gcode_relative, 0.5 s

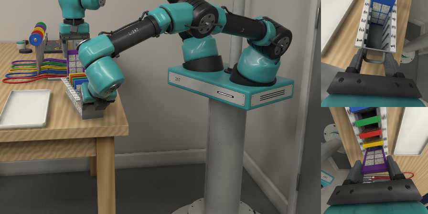R 692 -92 980, 0 0 -100, 95 -32 0, 59. L 774 158 881, -24 -75 -62, -95 31 0, 54. Camera 1469 1327 1315, -60 -73 -32, -78 63 1

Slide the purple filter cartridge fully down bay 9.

T1 G91 G1 X-0.3 Y0.7 Z-21.3 A0.0 B0.0 C0.0 S49.7
T2 G91 G1 X0.0 Y0.1 Z0.0 A0.0 B0.0 C0.0 S44.5
